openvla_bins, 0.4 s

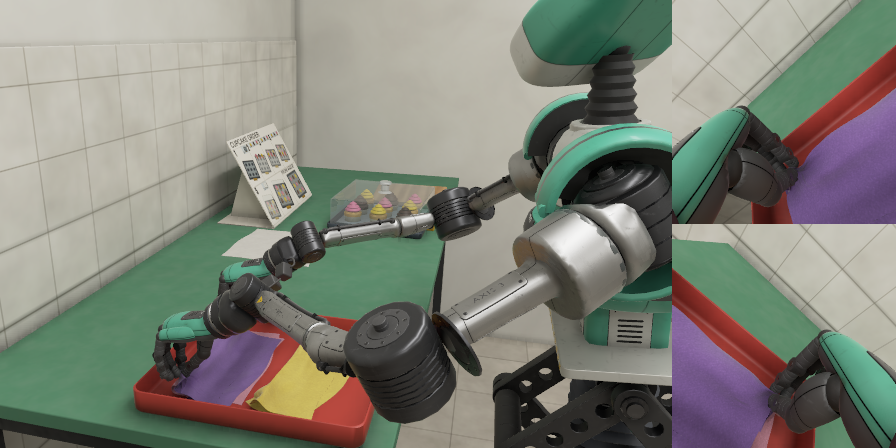R -210 180 1188, -29 90 34, -95 -31 2, 0, tips 16 32 123, 21 44 123, 5 43 124, -13 47 122, -28 49 109. L -260 239 1001, -28 89 37, 89 38 -24, 0, tips 15 -35 123, 21 -47 125, 4 -44 124, -13 -47 121, -28 -49 109. Base. Camera 585, 2 -95 -30

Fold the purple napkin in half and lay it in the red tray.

127 126 128 128 128 128 43 124 98 141 130 160 138 127 152 133 128 142 128 127 143 128 127 126 128 128 128 128 38 124 160 142 131 97 138 127 105 133 128 114 129 127 111 128 128 128 128
